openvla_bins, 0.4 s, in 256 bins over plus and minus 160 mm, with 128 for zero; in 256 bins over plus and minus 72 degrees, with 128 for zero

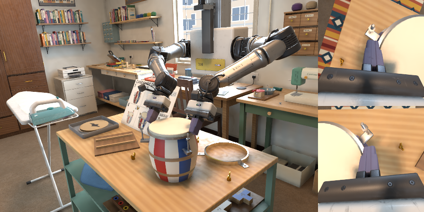R -35 56 964, -37 90 -24, -76 -14 63, 0. L 124 85 834, -35 90 -25, -77 -13 63, 0. Base. Camera 536, -7 -96 -29

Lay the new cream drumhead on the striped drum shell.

124 128 132 128 128 128 0 133 129 124 128 128 128 0 128 128 128
